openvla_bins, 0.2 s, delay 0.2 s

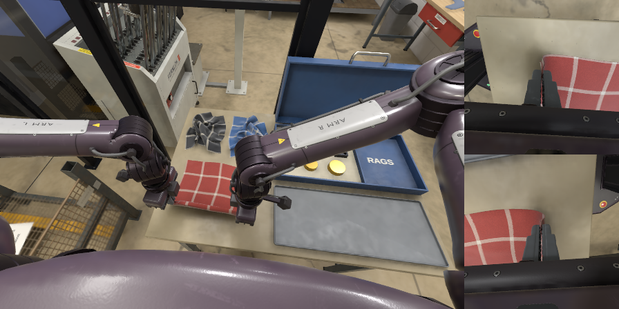R 40 177 584, -1 57 82, -17 81 -56, 2. L -194 142 606, -1 57 82, 17 -81 56, 2. Base. Head 7 56. Camera 647, 0 -56 -83

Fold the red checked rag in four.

131 111 125 127 128 128 0 130 111 125 124 128 128 7 128 128 128 128 128
